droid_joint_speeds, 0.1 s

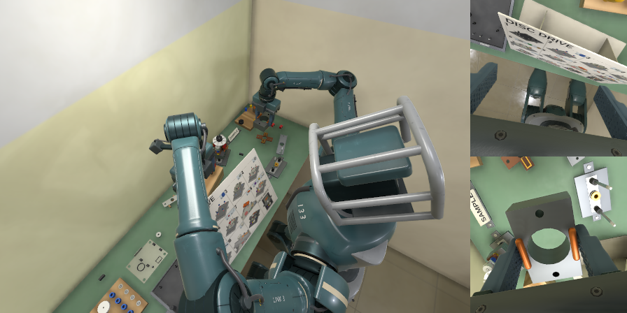R joints 130 69 -115 108 -73 98 -44, 401 -349 251, 0 0 -100, -99 16 0, 58. L joints 152 27 -121 88 -38 97 -131, 393 137 432, 0 0 -100, 0 -100 0, 110. Torso joints 364. Base. Camera 156 355 958, 30 -52 -80, -88 -48 -1

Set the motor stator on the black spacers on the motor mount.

[-0.01, -0.01, -0.01, -0.02, 0.00, -0.01, -0.02, 0.57, -0.02, -0.02, 0.00, -0.02, 0.00, 0.00, -0.01, 0.00, 0.000, -0.008, -0.034, -0.29]
